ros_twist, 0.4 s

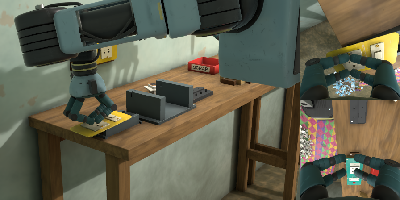R 394 -432 144, 0 0 -100, 100 0 0, 14, tips 19 -15 109, 19 15 109, -19 15 109, -19 -15 110. L 449 155 27, -10 -3 -99, -38 -92 7, 0, tips 19 7 108, 19 -9 109, -19 -8 107, -19 8 108. Base. Camera -313 898 434, 59 -75 -31, -79 -62 0

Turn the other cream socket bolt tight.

right_twist: {linear: {x: 0.000, y: 0.000, z: 0.000}, angular: {x: 0.00, y: 0.00, z: 0.00}}
right_gripper: {position: 0.013}
right_thumb: {thumb_x: 0.000, thumb_y: 0.000, thumb_z: 0.000}
right_index: {index_x: 0.000, index_y: 0.000, index_z: 0.000}
right_middle: {middle_x: 0.000, middle_y: 0.000, middle_z: 0.000}
right_ring: {ring_x: 0.000, ring_y: 0.000, ring_z: 0.000}
left_twist: {linear: {x: -0.003, y: -0.003, z: 0.010}, angular: {x: 0.01, y: 0.03, z: 0.14}}
left_gripper: {position: 0.013}
left_thumb: {thumb_x: 0.000, thumb_y: 0.011, thumb_z: 0.000}
left_index: {index_x: 0.000, index_y: -0.008, index_z: 0.000}
left_middle: {middle_x: 0.000, middle_y: -0.010, middle_z: 0.003}
left_ring: {ring_x: 0.000, ring_y: 0.010, ring_z: 0.003}
cmd_vel: {linear: {x: 0.000, y: 0.000}, angular: {z: 0.000}}
